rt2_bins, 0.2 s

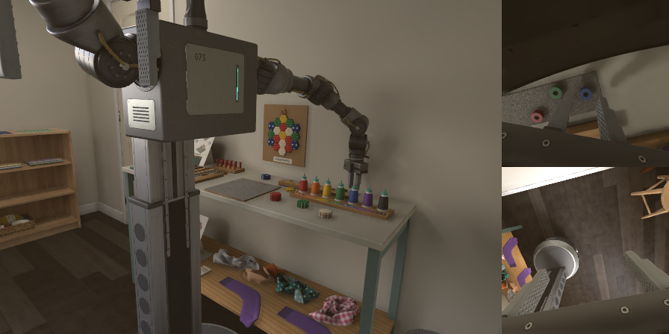R 426 -468 1249, 0 0 -100, 0 -100 0, 110. L 268 752 842, 0 0 -100, 87 -50 0, 33. Base. Camera 721 -604 1226, -60 77 -22, 79 62 2

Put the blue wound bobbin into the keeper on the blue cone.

0 128 128 128 128 128 128 0 128 128 117 128 128 128 178 128 128 128
